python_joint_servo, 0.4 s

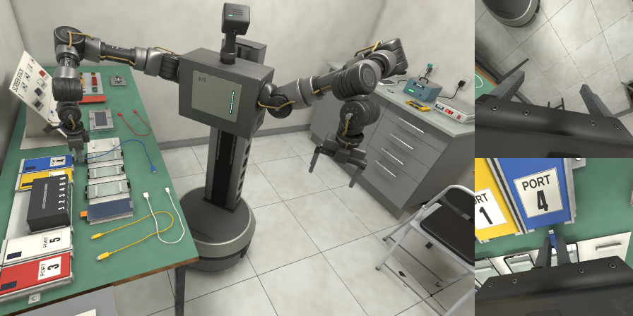R joints 111 49 -126 106 -68 8 6, 495 -386 29, 0 0 -100, -66 -75 0, 11. L joints -4 131 10 112 -76 39 122, 366 515 274, 0 0 -100, 0 100 0, 110. Torso joints 630. Base. Camera 1077 450 765, -76 -25 -60, -41 90 14
right.servo_j([1.944, 0.853, -2.195, 1.851, -1.183, 0.140, 0.106])
right.gripper.move(0.011)
left.servo_j([-0.070, 2.285, 0.176, 1.949, -1.334, 0.683, 2.125])
left.gripper.move(0.110)
torso.move(0.630)
base.move(0.000, 0.000, 0.000)

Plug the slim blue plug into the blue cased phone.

right.servo_j([1.938, 0.846, -2.198, 1.801, -1.181, 0.155, 0.066])
right.gripper.move(0.000)
